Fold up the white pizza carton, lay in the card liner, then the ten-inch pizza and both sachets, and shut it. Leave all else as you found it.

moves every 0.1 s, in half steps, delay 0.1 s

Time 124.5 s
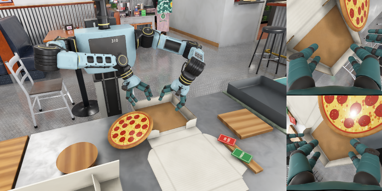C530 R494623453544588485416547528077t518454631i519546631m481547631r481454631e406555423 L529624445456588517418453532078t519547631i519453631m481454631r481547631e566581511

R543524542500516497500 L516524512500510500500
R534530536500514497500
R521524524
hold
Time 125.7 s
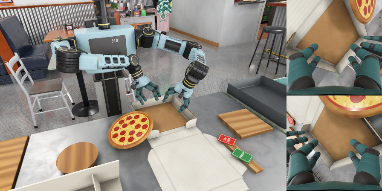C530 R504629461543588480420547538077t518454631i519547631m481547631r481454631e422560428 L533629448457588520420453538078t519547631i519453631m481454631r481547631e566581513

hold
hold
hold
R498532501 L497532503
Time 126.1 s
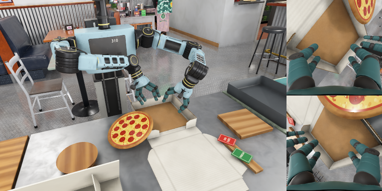C530 R504629461543588480420547538077t518454631i519547631m481547631r481454631e421560428 L533629447457588520420453538078t519547631i519453631m481454631r481547631e566581512

R498566501 L497564503
R497582503e514540507 L497582503e493520498
R496578501t500499500i500501500m500501500r500499500 L498578501t500501500m500499500e490526495
R496558501501500502500 L498558501499500496500
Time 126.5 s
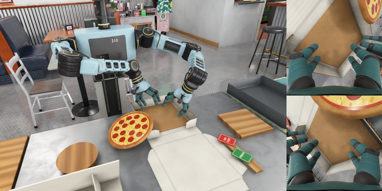C530 R504638461542588480420547538077t518454631i519547631m481547631r481453631e423564429 L532637448457588520421452537078t519547631i519453631m481454631r481547631e565584512

R496540501501500504500t500498500i500502500m500502500r500498500 L498540501498500494500t500502500i500498500m500497500r500502500
R496522501504500510500r500498500 L500522500494500490500
R495512504506500513500t500497500i500503500m500503500r500497500 L500512500492500485500t500503500i500497500m500497500r500503500
R495506504509500516500 L500506500490500482500t500502500
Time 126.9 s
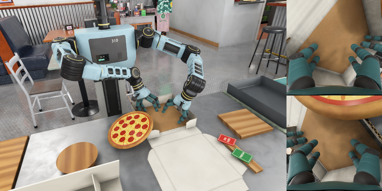C530 R503646461540590481419544538080t518452631i519548631m481548631r481452631e424568430 L533646447459589519419455538080t519548631i519452631m481452631r481548631e564586512

R495504504509500516500t500498500i500503500m500504500r500497500 L500504500491500481500t500502500i500497500m500497500r500502500
R494504502508500515500i500503500r500498500 L500504500492500485500
R494504502505500512500t500498500i500504500m500505500r500498500 L500502500495500488500t500501500i500497500m500497500r500502500
R494502502504500507500 L501502502495500491500t500501500
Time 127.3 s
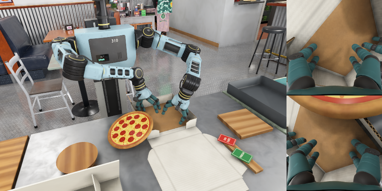C530 R503647461531594485415534540084t518450631i519550631m481550631r481449631e426568431 L533647447469594515415465540085t519551631i519450631m481450631r481550631e565586514

R494502502504500507500i500505499m500505499r500498500 L503502500496500493500t500502500m500497499r500502500
R494502502504500507500 L502500499496500493500
R496502501504500507500t500499500i500504499m500504499 L502500499496500493500i500498499m500497499r500502500
R496502501504500507500i500501500 L500500500496500493500t500501500m500499500
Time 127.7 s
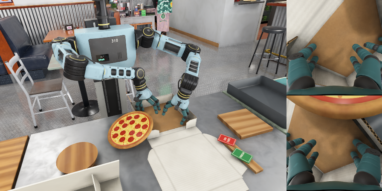C530 R502648462526596488413529541089t518448631i519554631m481554631r481448631e426569431 L534648447473596512414471541088t519552631i519448631m481448631r481552631e565585514

R494498502502500506500i500499500m500499500 L502498499496500493500i500499500r500501500
R490484506501500504500 L506484498
R483462507i500498501m500498501 L512462495t500499500i500502500m500502500r500499500
R475434511499500498500t500504500i500493501m500492501r500506500 L519432491501500502500t500495501i500508501m500508501r500493501
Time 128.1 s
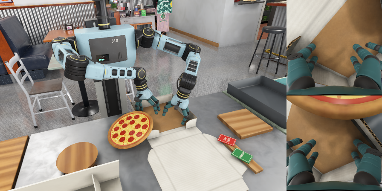C530 R501647462522597490412525541091t518447631i519554631m481555631r481447631e427568431 L535647446477597510412475541090t519553631i519447631m481446631r481553631e565585515

R469412514496500493500t500502500i500497500m500497500r500502500 L526412488502500506500t500498500i500502500m500503500r500498500
R471410512495500491500t500503500i500494500m500494500r500505500 L525410489505500509500t500496501i500505501m500506501r500495501
R475418511495500491500t500499500i500501500m500501500r500499500e473450487 L519418491506500510500t500501500i500499500m500499500r500501500
R481428509495500491500t500504500i500495500m500495500r500506500 L513426494506500510500t500497500i500505500m500505500r500495500
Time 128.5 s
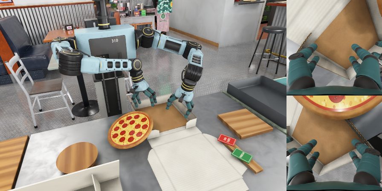C530 R497634464525596488413528541084t518450631i519550631m481550631r481450631e422561428 L539634444475596511413473541083t519550632i519451631m481451631r481550632e566581514

R484436509495500491500t501500500i500501500m500501500r500499500 L512434495505500509500t500501499i500498499m500498499r500501499
R487456506 L507454496504500507500
R493476504499500496500t500499500 Lm500497500
hold
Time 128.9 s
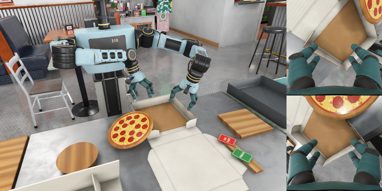C530 R494623465530594485415534540081t519451631i519549631m481549631r481452631e419555427 L542623443469594514415466540082t519550631i519451631m481452631r481549631e566578512

hold
hold
hold
B500501496
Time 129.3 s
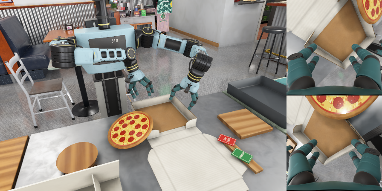C530 R494622465531594485415534540083t518451631i519549631m481550631r481451631e418554427 L542622443469594515415465540084t519550631i519450631m481450631r481550631e566578511

B501503483
B503507465
B504510450
B505512441
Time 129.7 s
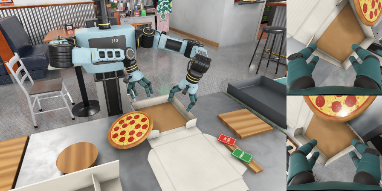C530 R492622463530594484417534545083t518451631i519549631m481550631r481451631e415554428 L539622438469594516417465544084t519550631i519450631m481450631r481550631e567578504

L498498501 B505512438
B505512440
B504510448
B503507462
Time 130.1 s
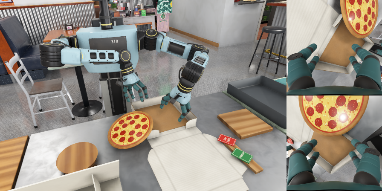C530 R486622453527594479427534559083t518451631i519549631m481550631r481451631e403554434 L527622421473594522427465559084t519550631i519450631m481450631r481550631e567578481

B502504480
hold
hold
hold
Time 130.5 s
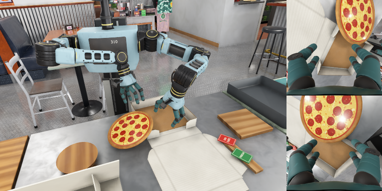C530 R483622450525594477431534564083t518451631i519549631m481550631r481451631e399554437 L521622414475594524431465564084t519550631i519450631m481450631r481550631e565578472

hold
hold
R475512493499510490500i500499500m500498500r500501500 L459510483506508495500t500499500i500501500m500501500r500499500
R450526485500518482500t500504500i500493500m500493500r500507500 L417520466514516488500i500502500
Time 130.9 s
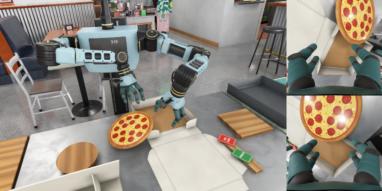C530 R483622450525594477431534564083t518451631i519549631m481550631r481451631e399554437 L521622415475594523431465564084t519550631i519450631m481450631r481550631e565578472

R430536481500524473500t500501500i500497500m500497500r500502500 L384528453518522484500t500495501i500508501m500507501r500493501e398504390
R423540479502526472500t500505500i500492500m500492500r500508500 L374528448518524481500t500498500i500502500m500501500r500498500e381484389
R425540481503526470500t500499500i500502500m500502500r500498500 L377528448518524484500t500495500i500507500m500506500r500493500e365470395
R430538484503526470500t500500499i500502500m500502500r500498500 L386528451518522484500t500500499i500499500m500499500r500500499e347470408
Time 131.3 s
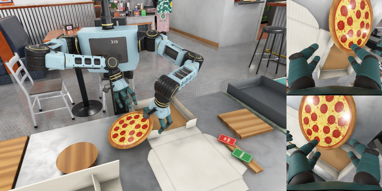C530 R473628446534590473445543572076t518453631i519545631m481545631r481455631e385558436 L506627407484592535436463568076t519547631i519454631m481454632r481546631e550579456

R441532488505526472500t500499500 L405522458518522484500t500501500r500501500e339480429
R455524491505524472500 L425516470517522485500i500497500m500498500r500503500
R473514497504516480500 L454508484511516491500
hold
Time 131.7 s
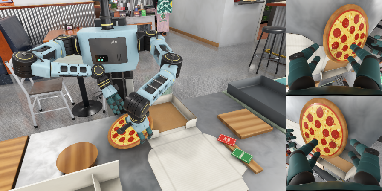C530 R463633443545584469465549580077t518453631i519546631m481546631r481453631e368566440 L489631400498588548442460571077t519547631i519454631m481453632r481546631e524576442

hold
R501500502
hold
hold
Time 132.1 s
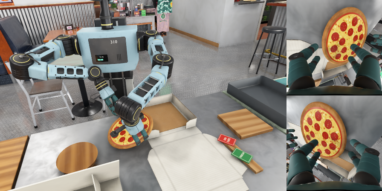C530 R462634443548582468470549582077t518453631i519547631m481546631r481453631e365568441 L486632399501587550444460572078t519547631i519453631m481453632r481547631e518575441

R504516502 L502516506
R511534504 L508534509
R517548504 L513548512502500499500
R520548501 L515550514
